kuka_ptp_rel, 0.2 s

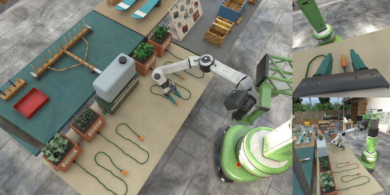R joints 38 79 -107 59 -52 110 -134, 762 10 65, -75 32 -57, 39 92 0, 54. Torso joints 386. Base. Camera 758 749 1386, 14 -46 -88, -95 -30 0

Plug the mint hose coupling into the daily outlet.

PTP_REL {A1 -0.10, A2 0.22, A3 -0.54, A4 -0.12, A5 0.39, A6 -0.22, A7 -0.31}
